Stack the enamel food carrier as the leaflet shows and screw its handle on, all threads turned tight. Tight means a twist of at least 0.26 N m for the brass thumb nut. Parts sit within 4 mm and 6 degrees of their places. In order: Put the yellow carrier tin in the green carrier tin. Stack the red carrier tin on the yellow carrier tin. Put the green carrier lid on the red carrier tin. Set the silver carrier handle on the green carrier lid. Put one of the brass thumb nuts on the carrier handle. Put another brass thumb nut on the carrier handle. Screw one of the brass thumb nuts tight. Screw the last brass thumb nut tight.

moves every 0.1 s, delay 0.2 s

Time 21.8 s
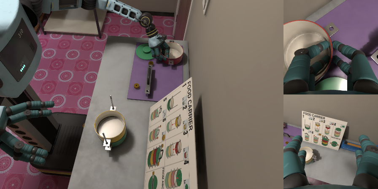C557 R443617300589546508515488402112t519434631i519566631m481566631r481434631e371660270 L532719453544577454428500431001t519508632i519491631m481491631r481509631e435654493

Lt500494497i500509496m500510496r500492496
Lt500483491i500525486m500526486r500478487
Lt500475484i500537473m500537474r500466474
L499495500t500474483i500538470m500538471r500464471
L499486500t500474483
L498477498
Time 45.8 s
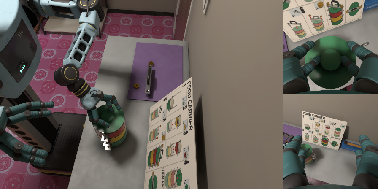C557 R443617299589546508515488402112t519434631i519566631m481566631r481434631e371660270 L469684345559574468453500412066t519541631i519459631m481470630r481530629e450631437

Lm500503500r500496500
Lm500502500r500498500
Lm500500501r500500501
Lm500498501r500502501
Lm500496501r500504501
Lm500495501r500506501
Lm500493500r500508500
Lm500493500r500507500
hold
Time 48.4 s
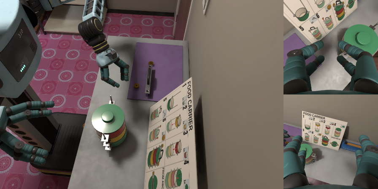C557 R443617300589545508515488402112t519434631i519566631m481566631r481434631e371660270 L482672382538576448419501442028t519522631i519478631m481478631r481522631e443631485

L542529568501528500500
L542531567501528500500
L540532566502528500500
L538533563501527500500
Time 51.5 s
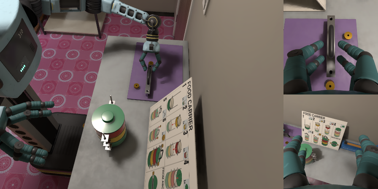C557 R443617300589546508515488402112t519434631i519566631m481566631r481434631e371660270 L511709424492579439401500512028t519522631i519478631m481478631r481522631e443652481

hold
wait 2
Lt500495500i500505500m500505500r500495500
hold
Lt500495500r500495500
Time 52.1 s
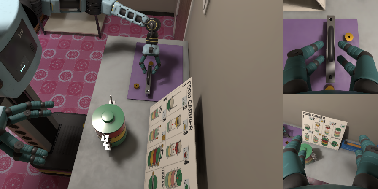C557 R443617300589546508515488402112t519434631i519566631m481566631r481434631e371660270 L511710422493579439401500512028t519522631i519478631m481478631r481522631e443653480

Lt500495500i500505500m500505500r500495500
Lt500495500i500505500m500505500r500495500
Lt500495500r500495500
Lt500495500i500505500m500505500r500495500
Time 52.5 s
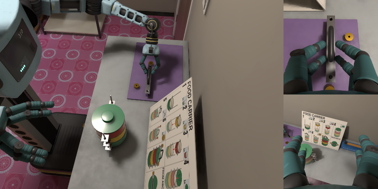C557 R443617300589546508515488402112t519434631i519566631m481566631r481434631e371660270 L511710422493579439401500512015t519515631i519484631m481484631r481516631e443653480

Li500505500m500505500r500495500
Lt500495498i500507497m500507497r500492497
Lt500484492i500523488m500523488r500477487
Lt500475485i500536476m500535476r500464475
Lt500473483i500539472m500538472r500462471
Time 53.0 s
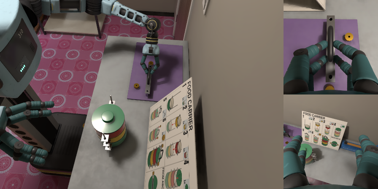C557 R443617300589546508515488402112t519434631i519566631m481566631r481434631e371660270 L511710422493579439401500512007t519511631i519488631m481488631r481511631e443653480

L499498501
L499490501t499475484
L499482501i500538471
L498473499r500463472
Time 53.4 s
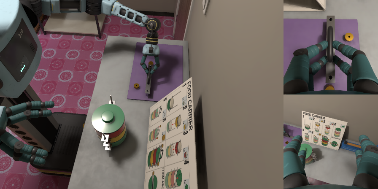C557 R443617300589546508515488402112t519434631i519566631m481566631r481434631e371660270 L511709422493579439401500512005t519509630i519488631m481489630r481510630e443653481

L496468497
L492463490
L487459482
L483454475
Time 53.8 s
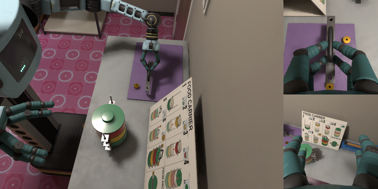C557 R443617300589546508515488402112t519434631i519566631m481566631r481434631e371660270 L510699420493579439401500511005t518509630i519488630m481489630r481510630e443649483

L480449470
L478446468
L477445466
L475447464499500500500
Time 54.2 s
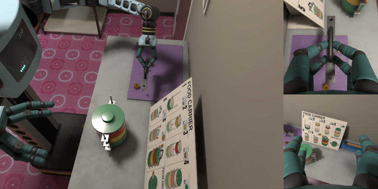C557 R443617300589546508515488402112t519434631i519566631m481566631r481434631e371660270 L505685412493579440401500511005t518509630i519488630m481489630r481510630e443643485

L474450461e505479493
L471455458e506480490
L469461454e507482486
L467469450500500500500e508484482
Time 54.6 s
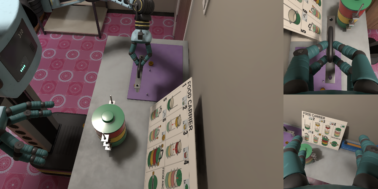C557 R443617300589546508515488402112t519434631i519566631m481566631r481434631e371660270 L497668399493579439401500511005t518509630i519488630m481489630r481510630e444637484

L465475448
L464483446
L463490444
L463496444
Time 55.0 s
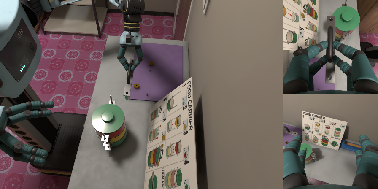C557 R443617299589546508515488402112t519434631i519566631m481566631r481434631e371660270 L485659380494580440401500511005t518509630i519488630m481489630r481510630e447632477

L463500445
L466503449499499500500
L469504455
L474503463t501475485m500538472
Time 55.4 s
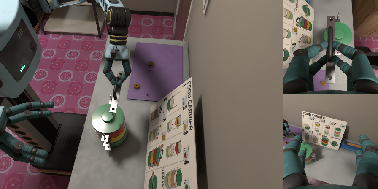C557 R443617299589546508515488402112t519434631i519566631m481566631r481434631e371660270 L474659361494580440401500510005t518509630i519488630m481489630r481510630e450630466

L480502472e502495479
L487501484
L494500493
hold
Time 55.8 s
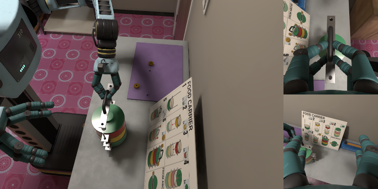C557 R443617299589546508515488402112t519434631i519566631m481566631r481434631e371660270 L468660352494580440401500510005t519509630i519488630m481489630r481510630e451628459

L499499501499500500500
hold
hold
L498499501499500498500
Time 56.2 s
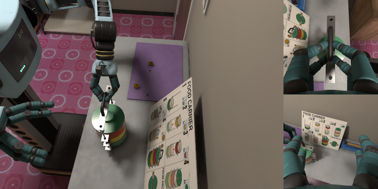C557 R443617299589546508515488402112t519434631i519566631m481566631r481434631e371660270 L468660352494579439401500510005t519509630i519488630m481489630r481510630e451628459

L497500501499500497500
L497504501
L498508501499500499500
L499509501
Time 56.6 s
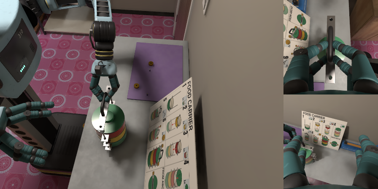C557 R443617299589546508515488402112t519434631i519566631m481566631r481434631e371660270 L467661352496579439401502510005t519509630i519488630m481489630r481510630e451628459

L499509501
L499509501
L499510502
L499514502
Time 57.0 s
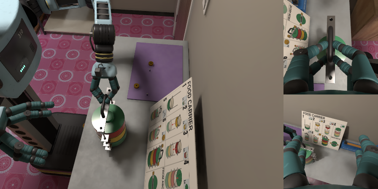C557 R443617299589546508515488402112t519434631i519566631m481566631r481434631e371660270 L467664351496579438401503510005t519509630i519488630m481489630r481510630e452630460

L499517502
L499521501
L499522501
L499520501
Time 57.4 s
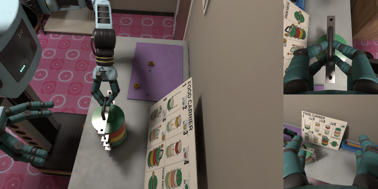C557 R443617299589546508515488402112t519434631i519566631m481566631r481434631e371660270 L467669352496579438401503510005t519509630i519488630m481489630r481510630e452633460

L499517502
L499513502
L499510502
L499506501t500476486m500538471
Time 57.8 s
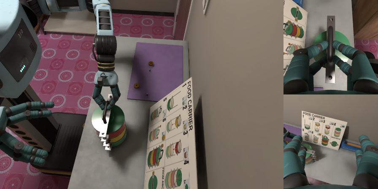C557 R443617299589546508515488402112t519434631i519566631m481566631r481434631e371660270 L467676352496579438401502510005t519509630i519488630m481489630r481510630e452636460

hold
hold
hold
Lt500487494i500522488m500522488r500479489
Lt500499500i500499500m500501500r500501500
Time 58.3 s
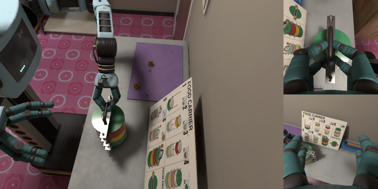C557 R443617299589546508515488402112t519434631i519566631m481566631r481434631e371660270 L467677352496579438401503510005t519510630i519488630m481489630r481510630e452636460

Lt500502500i500498500m500498500r500502500
Lt500504500i500496500m500496500r500504500
Lt500511500i500491500m500490500r500511500
L499500501t500512500i500489500m500489500r500512500
Lt500508500i500494500m500493500r500508500
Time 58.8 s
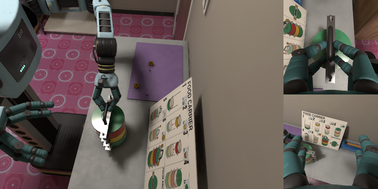C557 R443617299589546508515488402112t519434631i519566631m481566631r481434631e371660270 L467678352496579438401503510021t519518631i519481631m481481631r481518631e452636460

Lm500498500
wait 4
L499499502
hold
hold
hold
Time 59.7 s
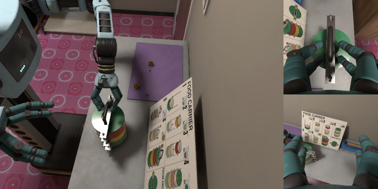C557 R443617299589546508515488402112t519434631i519566631m481566631r481434631e371660270 L467678352496578438401503510030t519523631i519477631m481477631r481523631e452636461

L500494506
L500487511
L500478516
L500472518
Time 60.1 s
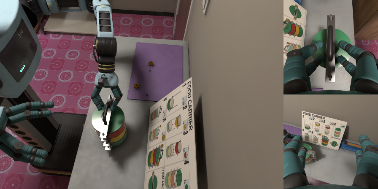C557 R443617299589546508515488402112t519434631i519566631m481566631r481434631e371660270 L468676353496579438401502510030t519523631i519477631m481477631r481523631e451636462

L500468517
L500467513
L500470508
L500475504
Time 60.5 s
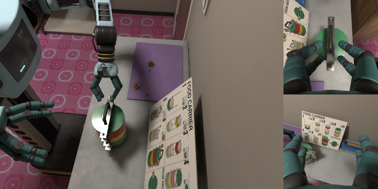C557 R443617299589546508515488402112t519434631i519566631m481566631r481434631e371660270 L468665359496578438401503510030t519523631i519477631m481477631r481523631e451632466

L499484502
L499491501
hold
hold
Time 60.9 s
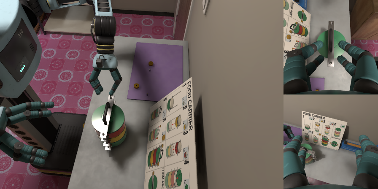C557 R443617299589546508515488402112t519434631i519566631m481566631r481434631e371660270 L468660359496579438401503510030t519523631i519477631m481477631r481523631e450630466

hold
B500501500
B500509500
B500523500
B499539500
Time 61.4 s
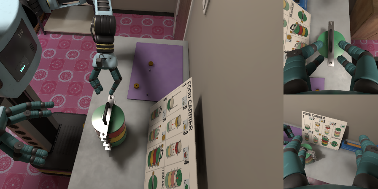C557 R443617299589546508515488402112t519434631i519566631m481566631r481434631e371660271 L468660359496579438401503510030t519523631i519477631m481477631r481523631e451629467

B499550500
B499555499
B500554499
B500546500
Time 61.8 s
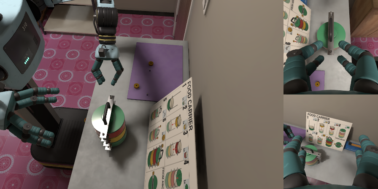C557 R444617318589546508515488402112t519434631i519566631m481566631r481434631e373659290 L470660377496578438401503510030t519523631i519477631m481477631r481523631e452630487

B499533500
B499517500
hold
hold
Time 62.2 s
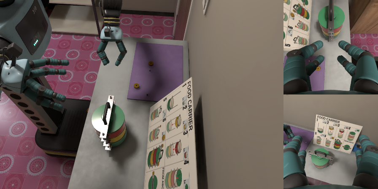C557 R446616336589546507515487402112t519434631i519566631m481566631r481434631e374660306 L471660395496578438401502510030t519523631i519477631m481477631r481523631e454629501

hold
hold
hold
hold
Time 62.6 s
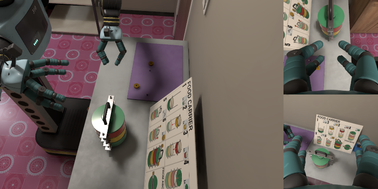C557 R446617334589546508515488402112t519434631i519566631m481566631r481434631e374660305 L471660393496579438401503510030t519523631i519477631m481477631r481523631e454629501

hold
hold
hold
hold
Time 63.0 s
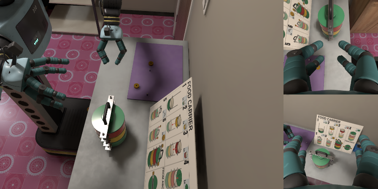C557 R446617334589546508515488402112t519434631i519566631m481566631r481434631e374660305 L471660394496579438401503510030t519523631i519477631m481477631r481523631e454629501

hold
hold
Re508504501
Re518507503
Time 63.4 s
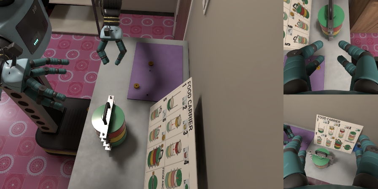C557 R446617335589546508515488402112t519434631i519566631m481566631r481434631e374660305 L471660394496578438401503510030t519523631i519477631m481477631r481523631e454629501

Re525509505
R502500502t500504500i500496500m500496500r500504500e525508505 L500500502t499505500i500495500m500495500r500505500
R525506505498497502500t500512500i500488500m500488500r500512500e513499501 L504505508502499500500
R551514509495493504500t500512500 L509511515505498500500
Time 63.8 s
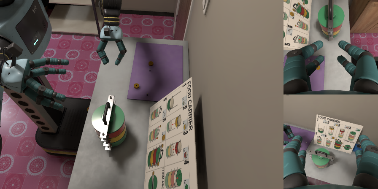C557 R446617334589546508515488402112t519434631i519566631m481566631r481434631e380662307 L471660394496579438401503510031t519523631i519477631m481477631r481523631e454629501

R565527516492488507500t500511500i500489500m500489500r500511500 L518521527509497500500
R565538525489484509500t500511500i500489500m500489500r500511500e501475491 L526531537512495501500
R556547533487480511500t500511500i500489500m500489500r500511500e503469491 L533538546515494501500
R548552539485478512500t500511500i500489500m500489500r500510500e509467492 L536541550516493501500
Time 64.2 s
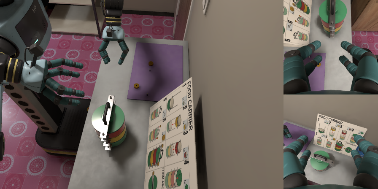C557 R464624339584553514527482405084t519451631i519551632m481551632r481449632e381656305 L476666401497583445400501507040t518528631i519472631m481472631r481528631e453630504

R535556542485476513500t500511500i500490500m500490500r500510500e520479498 L537543553518493501500
R524558544485475514500t500511500i500489500m500489500r500511500 L538545554518493501500
R513559547484475514500t500511500i500489500m500489500r500511500 L539546555519493501500
R506560550484474514500t500505499i500490499m500490499r500511499 L540547556519493500500
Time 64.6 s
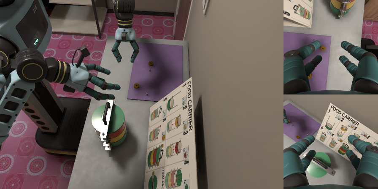C557 R476640350572566522549474417061t519463632i519540632m481540632r481460632e387648304 L487678415499591458400499501040t518528631i519472631m481472631r481528631e452632507

R501560551483474514500t500504499i500495499m500495499r500505499 L539547556519493500500
R499559552483474515500 L539546555519493500500
R501558551483474515500t500508499i500490498m500490498r500510498 L536542551518493500500
R506558551484474515500t500502500i500496500m500496500r500504500 L532538546516494500500
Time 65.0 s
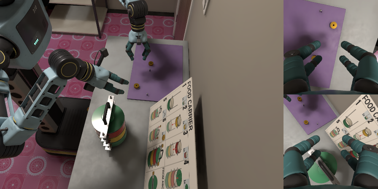C557 R478663368550582526577471444043t519471631i519530631m481530631r481470631e401655310 L502696436500598480400498492040t518528631i519472631m481472631r481528631e453636506

R513559550484474515500t500499501i500500501m500500501r500500501 L527532539513495500500
R518559549484475515500i500503501m500503501r500497501 L522526532511496500500
R523558548483475515500 L515517521508497499500
R526557547484476514500t500499500
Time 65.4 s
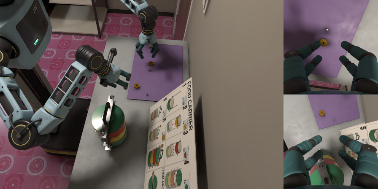C557 R482683384527594521594478474038t519473631i519527631m481527631r481473631e417661323 L511708450499600496401498485040t518528631i519472631m481472631r481528631e454639502

R527553543485477513500 L502503504
R525548539486480511500
R521540533489483509500
R518533527491486507500 L498499500
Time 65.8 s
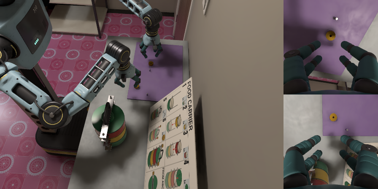C557 R489699397509599510600491500040t519472631i519528631m481528631r481472631e431661342 L514710453500600500401500484040t518528631i519472631m481472631r481528631e454640500

R512521517494491504500
R506511509
hold
hold
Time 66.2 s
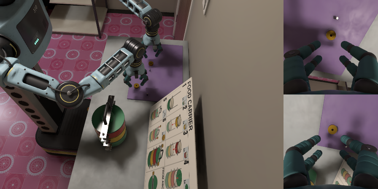C557 R494709405499600500599501516040t519472631i519528631m481528631r481472631e437660356 L514710453500600500401500484040t518528631i519472631m481472631r481528631e454640500

hold
hold
hold
hold
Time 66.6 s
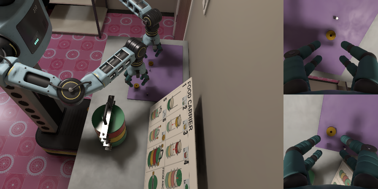C557 R495710406500600500599500516040t519472631i519528631m481528631r481472631e437660356 L513710453500600500401500484040t518528631i519472631m481472631r481528631e454640500

R498499499 L499499499
hold
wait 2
R499506500500497500500 L499510499500502500500
R500512499500494500500e498507504 L499520498500503500500
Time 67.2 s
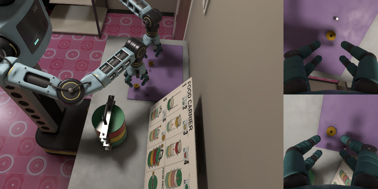C557 R495710406500600500599500516040t519472631i519528631m481528631r481472631e437660356 L514710453500600500401500484040t518528631i519472631m481472631r481528631e454640500

R501519499500491500500 L499527498500504500500
R502523499501491500500 L499528498500504500500
R501523499501493500500 L499526499
R500521499500495500500 L499523500
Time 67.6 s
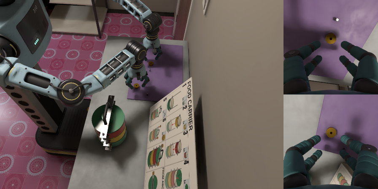C557 R495715405500600500597500524040t519472631i519528631m481528631r481472631e436662357 L514718452500600500401500488040t518528631i519472631m481472631r481528631e454644497

R499519500 L498515500
R499517500500499499500 L498508500
R498512500
hold
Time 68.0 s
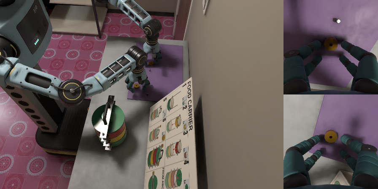C557 R496722405500600500596500528040t519472631i519528631m481528631r481472631e435664358 L514724452500600500401500489040t518528631i519472631m481472631r481528631e454647496

hold
hold
hold
Rt500512500i500488500m500488500r500512500 Lt500489500i500512500m500512500r500488500
Rt500507499i500489498m500489498r500511498
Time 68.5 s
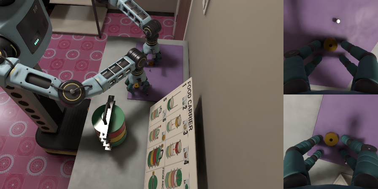C557 R495724405500600500596500528040t519472631i519528631m481528631r481472631e435665358 L514724452500600500401500489040t518528631i519472631m481472631r481528631e454647496

Rt500504500i500496500m500496500r500504500 Lt500495500i500505500m500505500r500495500
Rt500505500i500501500m500495500r500505500 Lt500494498i500511496m500511496r500489496
Rt500512497i500484495m500485495r500515495 Lt500484493i500527487m500525488r500476488
Rt500522490i500468484m500469484r500531484 Lt500474487i500539476m500536477r500464477
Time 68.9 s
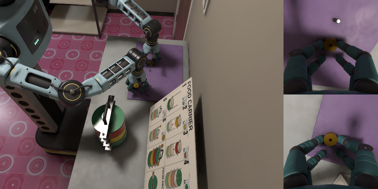C557 R495724405500600500596500528025t519479631i519520631m481520631r481480631e435665358 L514724452500600500401500489025t518520631i519479631m481481631r481519631e454647496

Rt500525485i500460475m500465477r500535477 Lt500474486i500538476
Rt500521489i500465480m500480487r500520487 Lt500473486i500540475m500525483r500475483
R499493499t500518492i500468483m500484491r500516491 L499494500t500474488r500475484
R499484499i500467482r500516490 L499485500
